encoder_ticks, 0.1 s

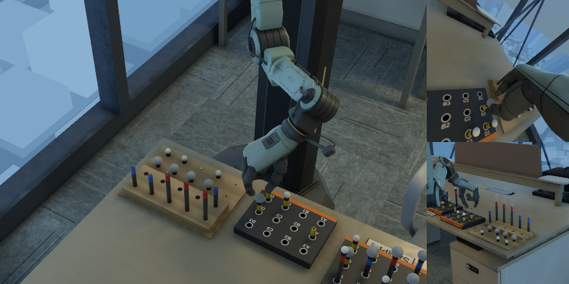R joints -65 13 93 -42 -101 78, 410 390 112, 6 -3 -100, 92 -38 7, 12, tips 20 34 148, 20 79 150, 8 52 84, -13 49 76. Torso joints 696. Camera 1146 1079 1204, -47 -56 -68, -76 64 0
1303,2199,3105,1571,899,2930,12,20,34,148,20,79,150,8,52,84,-13,49,76,696

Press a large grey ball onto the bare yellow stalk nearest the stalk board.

1303,2200,3105,1570,899,2930,13,19,33,148,20,79,150,7,52,87,-13,49,79,696
